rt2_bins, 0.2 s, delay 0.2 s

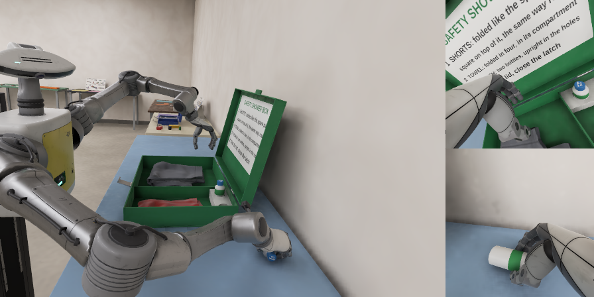R 791 -172 28, 4 58 -82, 100 -8 0, 42, tips 14 21 134, 25 79 135, 6 79 135, -12 79 131. L 623 348 224, 0 0 -100, -98 -18 0, 59, tips 12 -13 134, 25 -88 135, 7 -89 135, -11 -89 131. Base. Camera 464 -874 557, 19 95 -26, 98 -18 8

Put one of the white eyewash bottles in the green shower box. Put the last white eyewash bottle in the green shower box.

0 128 128 128 128 128 128 196 128 139 125 127 124 127 128 127 127 128 128 128 128 128 128 128 128 128 111 128 128 128 128 128 128 128 128 128 128 128 128 128 128 128
